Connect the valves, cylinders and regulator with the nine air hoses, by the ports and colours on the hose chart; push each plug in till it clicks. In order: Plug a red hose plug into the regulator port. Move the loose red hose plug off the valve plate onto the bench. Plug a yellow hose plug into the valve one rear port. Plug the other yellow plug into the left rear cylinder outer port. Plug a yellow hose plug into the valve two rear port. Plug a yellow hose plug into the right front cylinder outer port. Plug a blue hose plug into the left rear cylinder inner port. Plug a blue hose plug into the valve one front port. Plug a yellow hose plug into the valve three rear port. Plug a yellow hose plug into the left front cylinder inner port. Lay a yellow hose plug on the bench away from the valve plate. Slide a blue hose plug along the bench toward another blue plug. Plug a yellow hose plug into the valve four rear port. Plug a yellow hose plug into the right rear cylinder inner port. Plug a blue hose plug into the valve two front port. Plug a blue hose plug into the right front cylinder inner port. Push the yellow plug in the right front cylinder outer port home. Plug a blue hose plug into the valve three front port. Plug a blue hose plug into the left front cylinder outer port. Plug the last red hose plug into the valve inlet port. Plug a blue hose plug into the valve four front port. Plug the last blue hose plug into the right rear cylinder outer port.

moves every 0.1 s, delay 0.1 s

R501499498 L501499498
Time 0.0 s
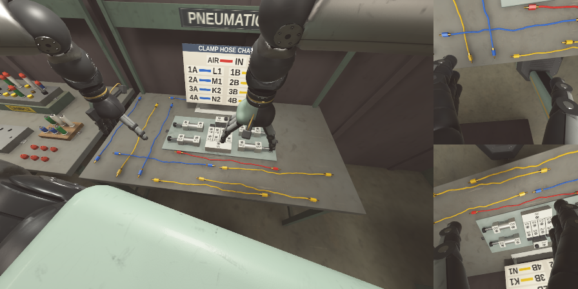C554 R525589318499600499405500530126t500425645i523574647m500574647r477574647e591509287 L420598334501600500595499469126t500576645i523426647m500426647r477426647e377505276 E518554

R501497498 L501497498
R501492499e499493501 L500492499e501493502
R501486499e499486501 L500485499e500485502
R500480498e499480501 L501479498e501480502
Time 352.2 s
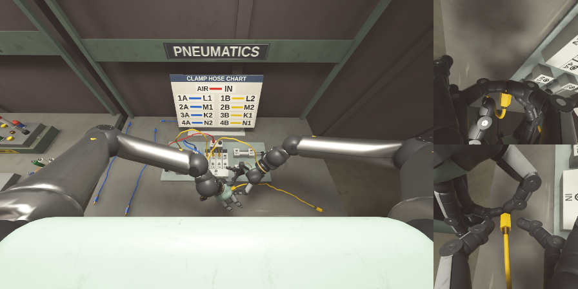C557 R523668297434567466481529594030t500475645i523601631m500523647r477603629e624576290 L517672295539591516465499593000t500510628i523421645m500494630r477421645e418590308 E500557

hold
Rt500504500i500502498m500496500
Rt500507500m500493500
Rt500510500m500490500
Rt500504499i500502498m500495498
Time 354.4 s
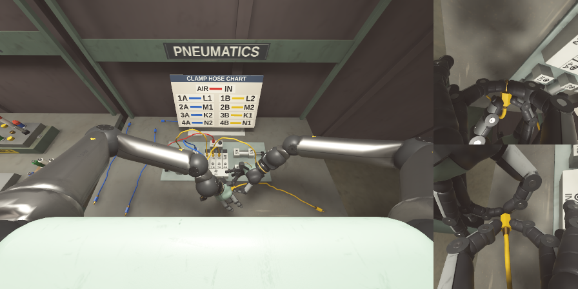C557 R523668297434567466481529594008t500487643i523583643m500512645r477581644e624576289 L517672295539591516465499593000t500511628i523423645m500493631r477422645e418590308 E500557

Lt500506500i500497499m500494500r500497499
Ri500496501r500499500 Lt500508500i500486493m500490500r500487493
Lt500505501i500483491r500484491
Li500485490m500496500r500487491
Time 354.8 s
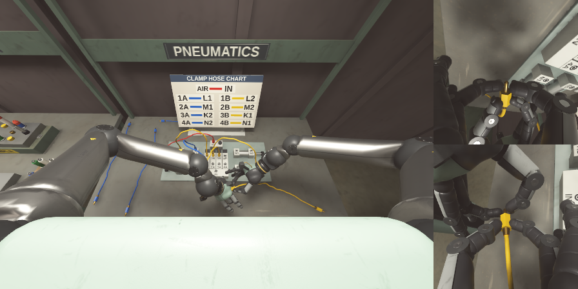C557 R523668297434567466481529594007t500487643i523579644m500512645r477579644e624576289 L516672296539591516464499593010t500515628i523418643m500488630r477417643e417590308 E500557

Li500490492r500489492
Li500492493m500501500r500493494
Lr500492493
Li500496497r500496496
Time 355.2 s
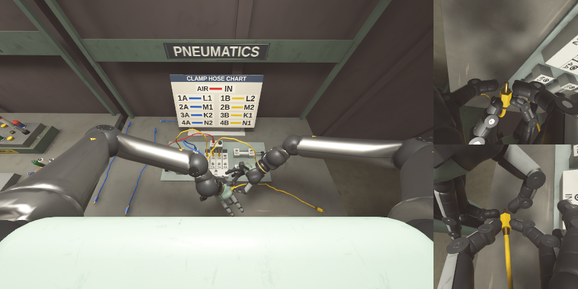C557 R523668297434567466481529594007t500487643i523577645m500512645r477578645e624576289 L516672296539591516464499593016t500518629i523402632m500484630r477403634e417590308 E500557

L494500498r500496496
L486501495499500501500
R501499500504498500500 L475501493499500503500r500498498
R503498500510494500500 L466499494498500506500
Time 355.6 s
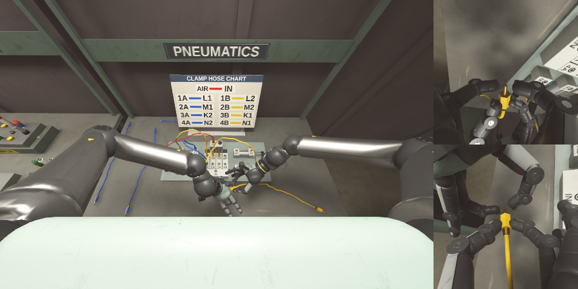C557 R522668297434567466481529594007t500487643i523577645m500512645r477578645e624576289 L514672295539591515464499593016t500518629i523397629m500484630r477401633e415590307 E500557

R502498500517489500500e502491502 L457497495497500509500e486483502
R499501499523485500500 L450496495496500513500r500495496e488478506
R495503497525482499500 L447495496495500515500e489478506
R494503496526481498500 L445494497494500515500r500496496e489477504
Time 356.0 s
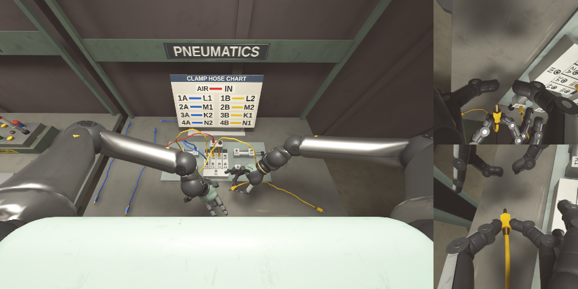C557 R524668298438574473466506594007t500487643i523577645m500512645r477578645e626574290 L496672292527596511465499594016t500518629i523397629m500484630r477402634e408584307 E500557

R494503497526480498500 L444495497495500515500r500497497e489478503
R494503497525479497500 L443495496495500516500r500497497e493472506
R493503497524479496500 L456496496496500513500e498475507
R494503497524478495500 L479498498498499507500
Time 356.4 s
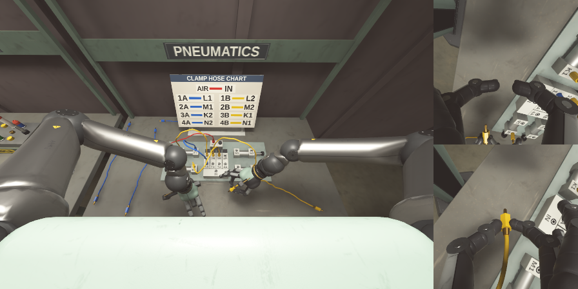C557 R522670297447583485440475576007t500487643i523577645m500512645r477578645e624573292 L472670290506600503465499594016t500518629i523398629m500484630r477401632e403573309 E500557

R495504496523478493500 L495500499
R494504497522478492500 L500499500r500496496
R494504496521477492500e481501517
R494503496520476491500
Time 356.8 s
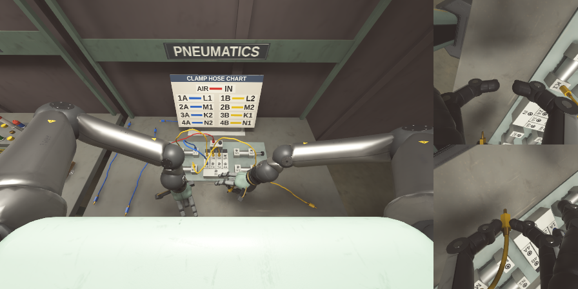C557 R519672296457590499417461539007t500487643i523577645m500512645r477578645e619574297 L467669290500600501465499594016t500518629i523398629m500484630r477400631e403570310 E500557

R494503497519476489500
R494504497519476488500
R494504497518476488500
R494504496517476486500
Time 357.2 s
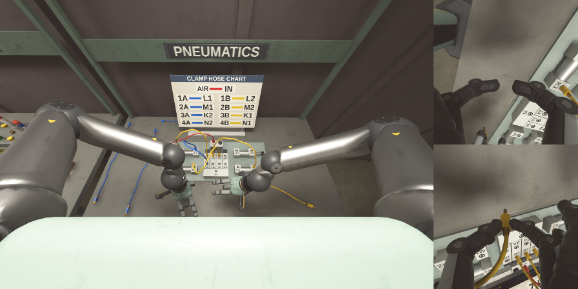C557 R517674296468594513405469495007t500487643i523577645m500512645r477578645e608575305 L467670290500600501465499594016t500518629i523398629m500484630r477400631e403570310 E500557

R494504501515477485500e453501526
R495504509514478485500e452496524
R497502521510483489500e469490515
R500501534505491494500
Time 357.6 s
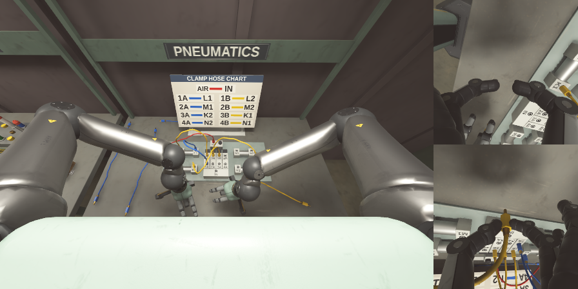C557 R515676297481595526410493457007t500487643i523577645m500512645r477578645e590576314 L467669290500600501465499594016t500518629i523398629m500484630r477400631e404570310 E500557

R503500542
R504499544
R503498543500500500500e507486501
R503498544e504486502
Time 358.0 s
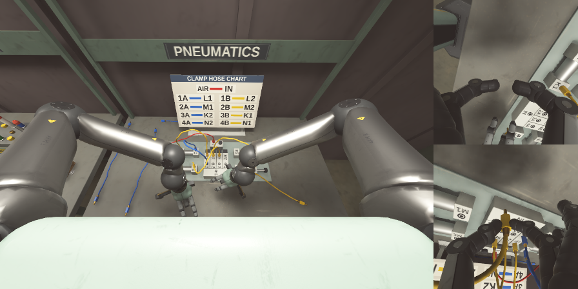C557 R515677314483594529414500450007t500487643i523577645m500512645r477578645e591571316 L467669290500600501465499594016t500518629i523398629m500484630r477400631e404570310 E500557

R502498544e502488502
R502498544
R502499543
R501501541
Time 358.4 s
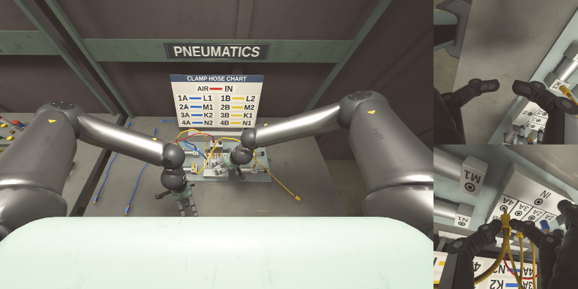C557 R516676334484594529414500449007t500487643i523577645m500512645r477578645e592565316 L467669290500600501465499594016t500518629i523398629m500484630r477400631e404570310 E500557

R499504535
R497508526
R496507516
R497503506
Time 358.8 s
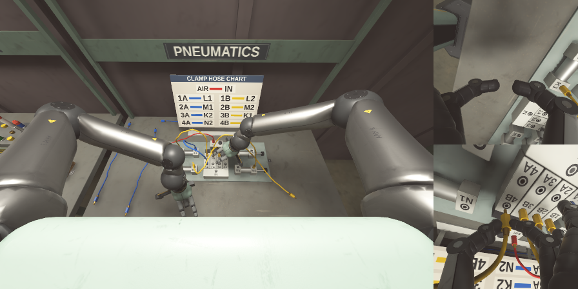C557 R516679349484594529414500449007t500487643i523577645m500512645r477578645e589566317 L467669290500600501465499594016t500518629i523398629m500484630r477400631e403570310 E500557

hold
hold
hold
hold
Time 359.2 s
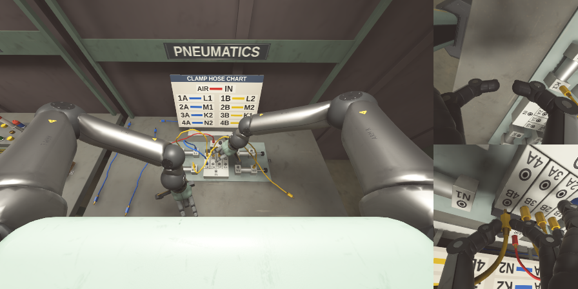C557 R515680351483594529414500449007t500487643i523577645m500512645r477578645e587567317 L467669290500600501465499594016t500518629i523398629m500484630r477400631e404570310 E500557

R501499499
R502498499
L501500499
hold
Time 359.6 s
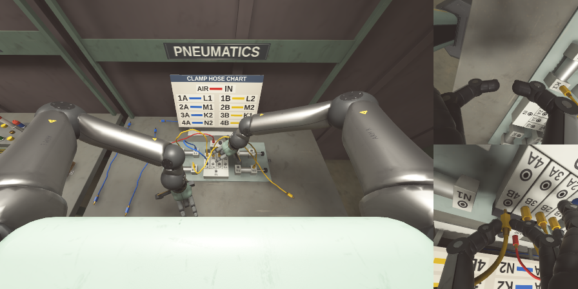C557 R515680351484594529414500449007t500487643i523577645m500512645r477578645e588567317 L467669290500600501465499594016t500518629i523398629m500484630r477400631e404570310 E500557

hold
hold
L500499499
hold
hold
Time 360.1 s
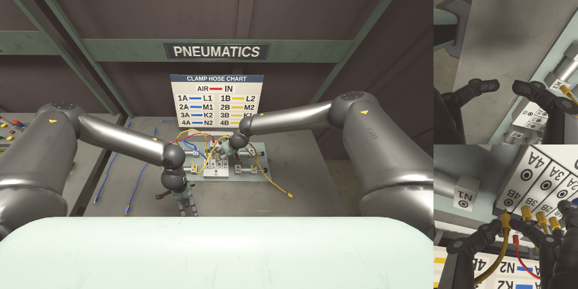C557 R515680351484594529414501449007t500487643i523577645m500512645r477578645e588567317 L467670290500600501465499594016t500518629i523398629m500484630r477400631e404571310 E500557

hold
hold
hold
hold
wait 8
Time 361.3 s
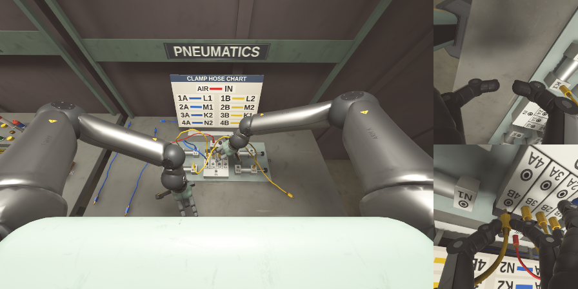C557 R515680351484594529414500449007t500487643i523577645m500512645r477578645e588567317 L467670290500600501465499594016t500518629i523398629m500484630r477400631e404570310 E500557

hold
hold
hold
hold
